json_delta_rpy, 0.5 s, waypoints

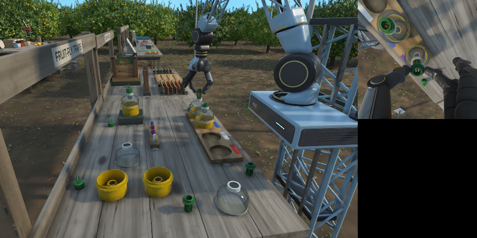R 332 -429 180, 0 -1 -100, 82 -57 1, 33, tips 0 -30 176, 30 95 176, 0 27 178, -30 106 171. Base. Camera 570 778 518, -10 -92 -39, -99 10 1

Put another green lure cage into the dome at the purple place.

{"arm": {"position": {"x": -0.2, "y": -0.3, "z": -29.7}, "grip": 0.12, "thumb": {"thumb_x": 0.0, "thumb_y": 4.7, "thumb_z": -1.4}, "index": {"index_x": 0.0, "index_y": -0.4, "index_z": 0.2}, "middle": {"middle_x": 0.0, "middle_y": -8.6, "middle_z": -2.1}, "ring": {"ring_x": 0.0, "ring_y": 1.6, "ring_z": -1.0}}}
